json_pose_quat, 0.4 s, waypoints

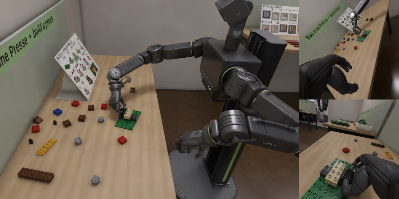R 543 13 45, -43 19 -88, 35 94 3, 16, tips 15 19 91, 14 58 92, 5 38 53, -8 35 47, -18 35 43. L 311 440 202, 0 0 -100, -82 57 0, 40, tips 12 -13 104, 20 -65 105, 6 -65 105, -9 -34 56, -18 -33 50. Base. Camera 520 915 737, -10 -82 -56, -99 7 8
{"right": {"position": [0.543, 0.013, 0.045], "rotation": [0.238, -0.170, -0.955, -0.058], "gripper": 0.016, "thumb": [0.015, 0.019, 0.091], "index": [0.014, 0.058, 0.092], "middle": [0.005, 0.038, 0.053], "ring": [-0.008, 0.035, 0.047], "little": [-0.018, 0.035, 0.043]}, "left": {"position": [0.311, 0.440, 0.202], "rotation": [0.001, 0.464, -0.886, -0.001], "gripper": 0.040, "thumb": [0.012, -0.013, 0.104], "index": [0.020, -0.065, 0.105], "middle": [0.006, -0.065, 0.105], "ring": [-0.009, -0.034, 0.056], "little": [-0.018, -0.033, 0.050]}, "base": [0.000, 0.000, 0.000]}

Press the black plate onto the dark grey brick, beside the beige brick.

{"right": {"position": [0.544, 0.014, 0.038], "rotation": [0.235, -0.165, -0.956, -0.054], "gripper": 0.001, "thumb": [0.014, 0.027, 0.088], "index": [0.016, 0.049, 0.088], "middle": [0.005, 0.037, 0.053], "ring": [-0.008, 0.036, 0.047]}, "left": {"index": [0.020, -0.066, 0.105], "little": [-0.018, -0.032, 0.049]}}
